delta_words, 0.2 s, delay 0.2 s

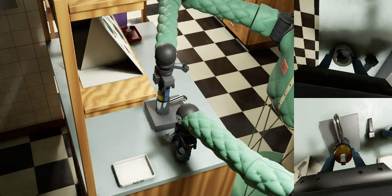R 79 1046 1150, 0 100 0, 33 0 -94, 49. L 158 1159 931, 0 100 0, -30 0 95, 56. Base. Camera 1185, 1 68 73, 100 -1 0

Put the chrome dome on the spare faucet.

R down 1 cw 38 close 13 L right 0 close 14 B500500500
